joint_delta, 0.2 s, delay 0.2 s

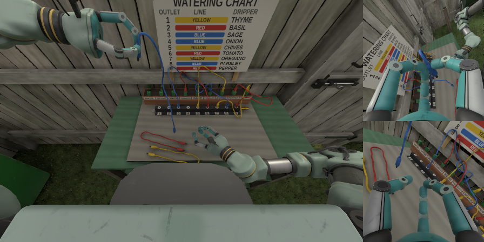R joints 46 54 -101 138 -25 -65 -161, 414 -91 136, 80 55 -23, 57 -82 1, 17, tips 0 -34 147, 8 3 147, -7 3 146. L joints 108 64 -85 117 -50 44 -138, 447 106 499, 21 -93 -29, -98 -21 -3, 7, tips 0 25 131, 5 1 132, -5 1 132. Torso joints 425. Base. Head 0 53. Camera 99 0 632, 60 0 -80, 0 -100 0

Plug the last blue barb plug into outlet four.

R582369393436499468525499t500500500i499500500m501500499 L500501500502500499501510t500492497i480507482m519508483 B500500500 E500500
